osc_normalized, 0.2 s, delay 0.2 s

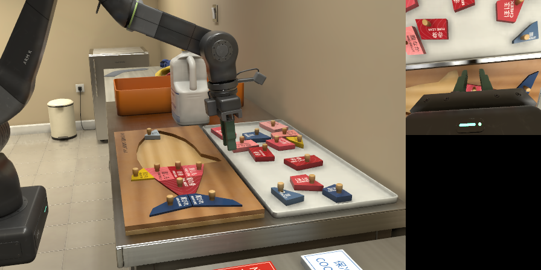R 630 -73 88, 11 1 -99, 1 -100 -1, 27. Base. Camera 372 -1033 417, 19 94 -30, 98 -20 -2

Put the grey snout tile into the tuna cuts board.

[0.150, -0.287, -0.016, 0.002, 0.053, -0.003, 0.50, 0.000, 0.000, 0.000]
